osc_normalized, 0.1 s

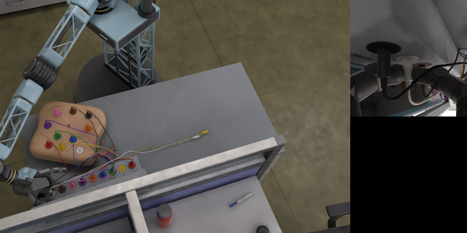R 829 517 117, -41 59 -69, -86 -51 8, 6, tips 0 -16 158, 30 100 175, 0 12 158, -30 99 175. Base. Camera 952 1186 1811, -39 -28 -88, -67 74 6

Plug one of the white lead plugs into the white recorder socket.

[0.000, 0.000, 0.006, 0.000, 0.000, 0.000, 1.00, 0.000, -0.053, 0.025, 0.000, 0.053, -0.036, 0.000, 0.075, 0.038, 0.000, 0.031, -0.022, 0.000, 0.000, 0.000]
